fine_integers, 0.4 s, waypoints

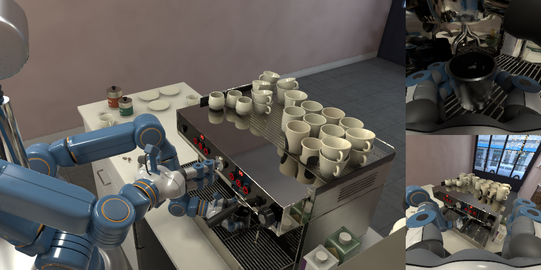R 288 -245 611, 87 48 -8, 49 -87 7, 115, tips 0 -72 116, 15 70 117, -15 70 117. L 594 -84 154, 76 -64 -11, -64 -77 0, 56, tips 0 39 115, 16 -39 117, -15 -40 117. Camera 5 -803 1092, 43 72 -54, 86 -51 1
28836,-24491,61088,-20341,-6035,-19040,11460,0,-7163,11576,1525,7044,11744,-1526,7044,11744,59447,-8402,15442,19331,-6983,17196,5623,0,3921,11510,1579,-3927,11700,-1462,-3997,11715

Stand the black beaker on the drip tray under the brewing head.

28814,-24483,61093,-20334,-6038,-19043,11460,0,-7162,11576,1525,7043,11744,-1526,7043,11744,61454,-10004,15264,19344,-6992,17196,4129,0,2252,11025,1666,-2554,11400,-1375,-2478,11402
